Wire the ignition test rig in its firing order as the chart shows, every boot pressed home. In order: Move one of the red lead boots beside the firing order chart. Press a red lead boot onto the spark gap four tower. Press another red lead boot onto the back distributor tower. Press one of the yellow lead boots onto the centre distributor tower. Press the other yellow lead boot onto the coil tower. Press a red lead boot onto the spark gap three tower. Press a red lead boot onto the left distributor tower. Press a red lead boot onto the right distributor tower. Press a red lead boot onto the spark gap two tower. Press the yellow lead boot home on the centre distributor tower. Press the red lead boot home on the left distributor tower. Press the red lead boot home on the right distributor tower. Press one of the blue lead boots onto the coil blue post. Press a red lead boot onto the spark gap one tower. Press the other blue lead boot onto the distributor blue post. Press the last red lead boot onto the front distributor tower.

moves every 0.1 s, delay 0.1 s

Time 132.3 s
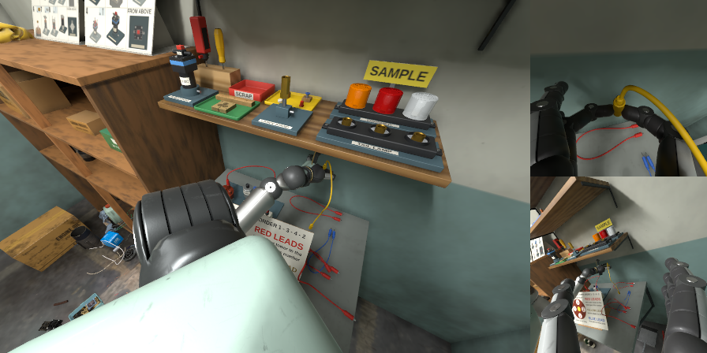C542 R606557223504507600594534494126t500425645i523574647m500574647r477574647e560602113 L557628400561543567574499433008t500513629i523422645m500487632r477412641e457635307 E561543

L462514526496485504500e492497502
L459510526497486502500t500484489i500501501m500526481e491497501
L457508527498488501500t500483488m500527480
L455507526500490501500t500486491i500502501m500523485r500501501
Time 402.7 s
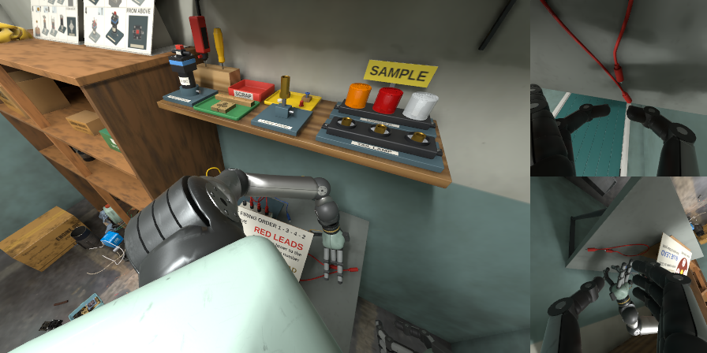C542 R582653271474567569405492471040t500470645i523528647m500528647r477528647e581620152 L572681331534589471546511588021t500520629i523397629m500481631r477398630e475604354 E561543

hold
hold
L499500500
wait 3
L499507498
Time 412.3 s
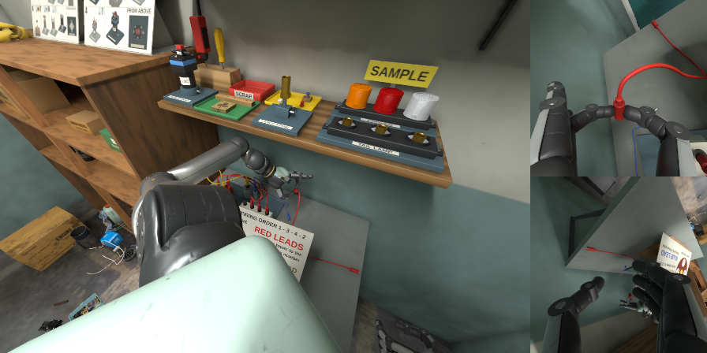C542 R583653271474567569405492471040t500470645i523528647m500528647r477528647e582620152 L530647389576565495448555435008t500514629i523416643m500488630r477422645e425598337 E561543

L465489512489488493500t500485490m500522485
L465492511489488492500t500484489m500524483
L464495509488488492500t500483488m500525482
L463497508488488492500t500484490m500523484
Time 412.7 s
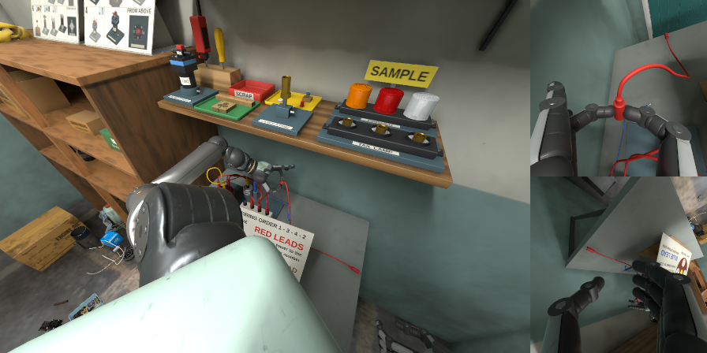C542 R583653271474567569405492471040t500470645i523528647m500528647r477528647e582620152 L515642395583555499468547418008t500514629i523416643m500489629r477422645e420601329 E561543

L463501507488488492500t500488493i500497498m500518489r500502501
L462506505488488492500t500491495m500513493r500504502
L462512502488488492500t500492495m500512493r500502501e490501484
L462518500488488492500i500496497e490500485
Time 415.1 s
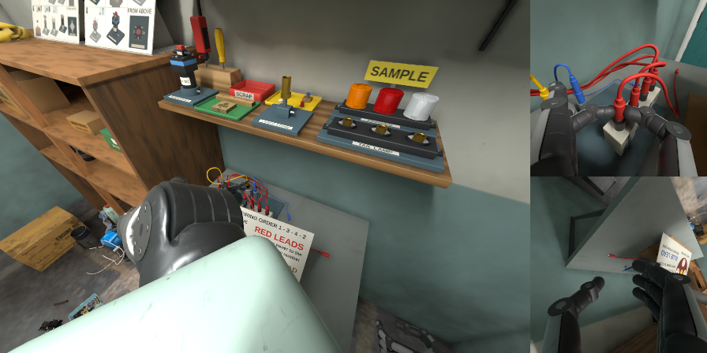C542 R583653271474567569405492471040t500470645i523528647m500528647r477528647e582620153 L478671397594529519517508402008t500515629i523417644m500488630r477422645e419607320 E561543

L499504499t500489493m500517489
L499504498t500487492m500519488
L499504498t500485490i500495497m500521485
Lt500484489m500524483
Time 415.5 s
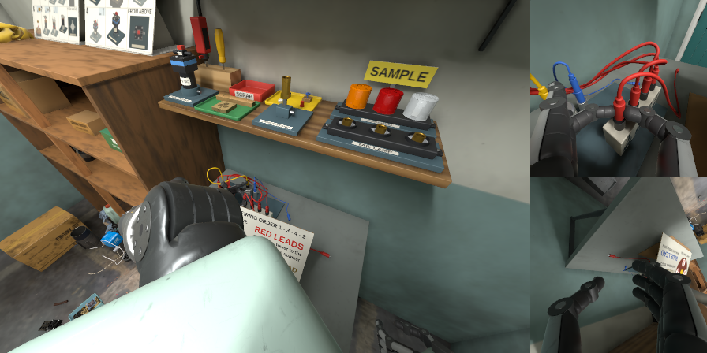C542 R583654271474567569405492471040t500470645i523528647m500528647r477528647e582620153 L478672397594529519517508402008t500514629i523415643m500489629r477422645e419607321 E561543

Lt500483489m500525482
hold
hold
L499504499499500501500
L499505499499500502500
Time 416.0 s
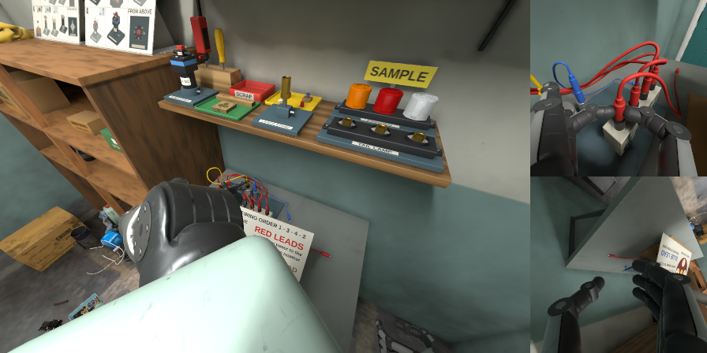C542 R583653271474567569405492471040t500470645i523528647m500528647r477528647e582620153 L478672397594529519517508402008t500514629i523412641m500489629r477422645e419607321 E561543

L499508499499500502500
L499511499499500502500
L499514499
L499513499
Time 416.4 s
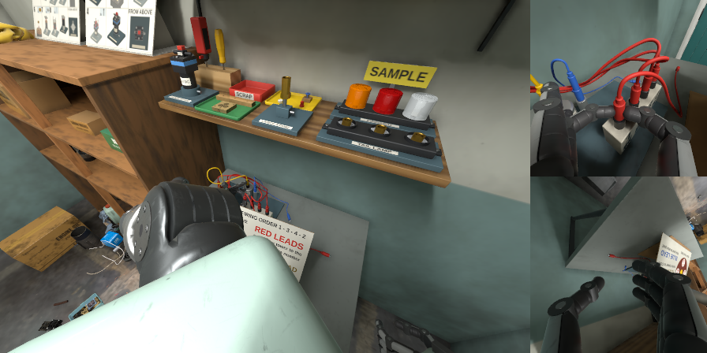C542 R583653271474567569405492471040t500470645i523528647m500528647r477528647e582620154 L478673398593531518517508402008t500514629i523412640m500489629r477422645e420607322 E561543

L498513499
L498513499
hold
hold
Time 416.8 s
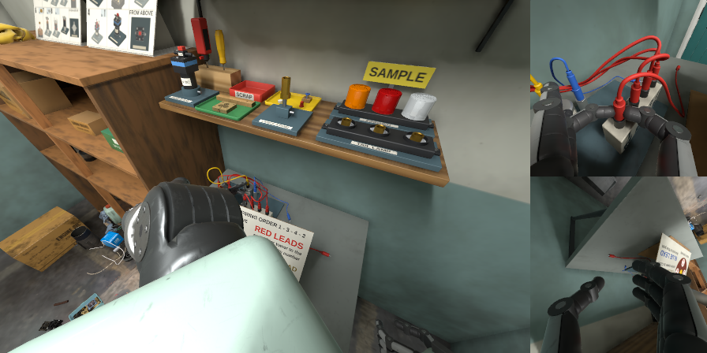C542 R583654272474567569405492471040t500470645i523528647m500528647r477528647e582620154 L478673398593531519517508402008t500514629i523412640m500489629r477422645e420607324 E561543

L499507499
L499502499499500500500
L499501499
L499500499
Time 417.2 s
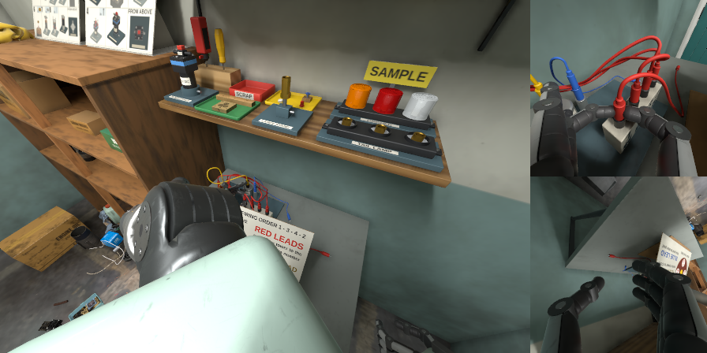C542 R583653271474567569405492471040t500470645i523528647m500528647r477528647e582620153 L478673397593531518517507402008t500514629i523412640m500489629r477422645e420607321 E561543

hold
hold
L499498499
L499496499
Lt500485489m500523484
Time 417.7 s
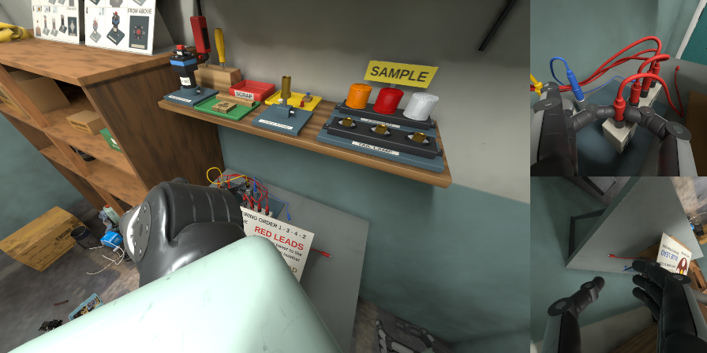C542 R583653271474567569405492471040t500470645i523528647m500528647r477528647e582620153 L478673397593532518517507402008t500514629i523412640m500489630r477422645e419607320 E561543

Lt500484489
Lt500483488m500524482
hold
L500498498
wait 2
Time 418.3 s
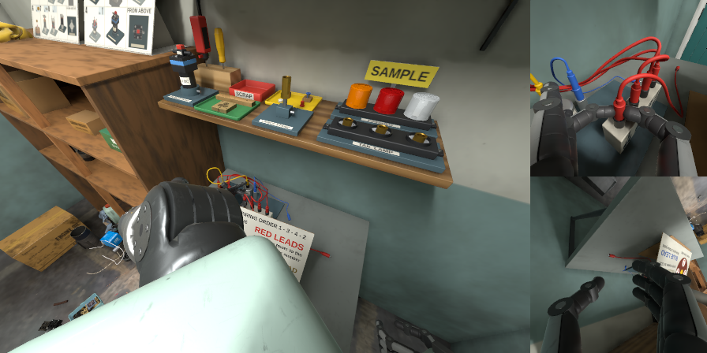C542 R583653271474567569405492471040t500470645i523528647m500528647r477528647e582620152 L478673396593531518517507402008t500514629i523412640m500489630r477422645e419607319 E561543

hold
Lt500485490m500521485
Lt500494496m500510495
L500498499t500501500m500501500
Lm500499500
Lt500501500
Lm500499500
L500499499t500502500m500498500
Lt500505499i500497498m500495500r500494497
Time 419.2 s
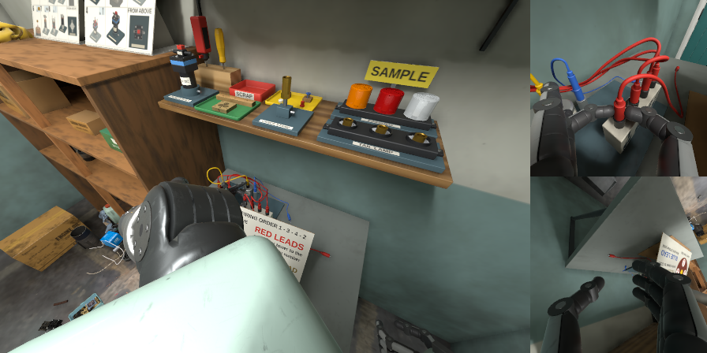C542 R583653271474567569405492471040t500470645i523528647m500528647r477528647e582620152 L478673397593531518517507402012t500517629i523412640m500487630r477422645e419607320 E561543

Li500494496m500494500r500486492
Lm500496500r500486492
Lt500501500i500490492r500487492
Lt500499500i500492494r500488492
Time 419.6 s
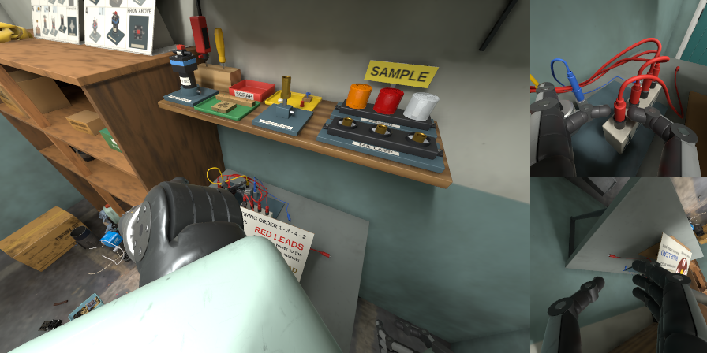C542 R583653271474567569405492471040t500470645i523528647m500528647r477528647e582620152 L478672397593531518517507402021t500521628i523406637m500482630r477409638e419607320 E561543

Li500493494r500490492
Li500494495r500493494
L499498498
hold
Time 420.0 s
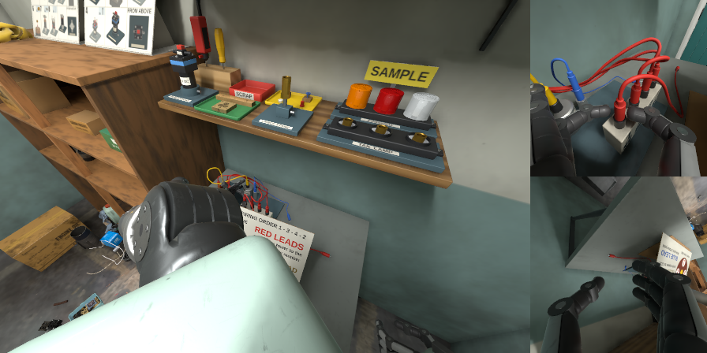C542 R583653271474567569405492471040t500470645i523528647m500528647r477528647e582620152 L478672397593531518517507402020t500520628i523398630m500482630r477399630e419607320 E561543

Li500499499r500499499
hold
hold
Li500499499
hold
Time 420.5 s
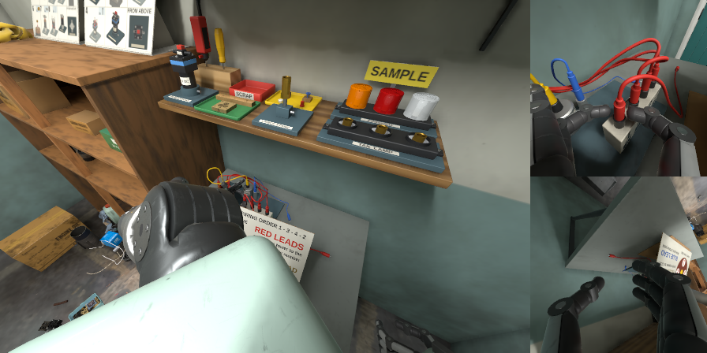C542 R583653271474567569405492471040t500470645i523528647m500528647r477528647e582620152 L478672397593531518517507402020t500520629i523399631m500482630r477398629e419607320 E561543

L500498499
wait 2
L495498495501503500500
L490497490501507501500
L486496485501511503500
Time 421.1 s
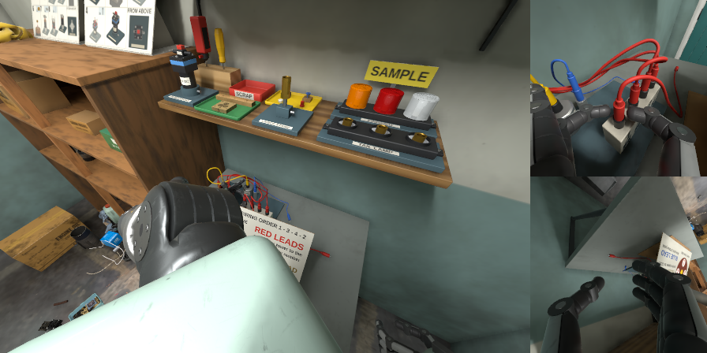C542 R583653271474567569405492471040t500470645i523528647m500528647r477528647e582620153 L477672396594532516514508401020t500520629i523399631m500482630r477398629e418604322 E561543

L485494481501513503500
L487491481503515503500
L491489481505517503500
L495486482506518503500
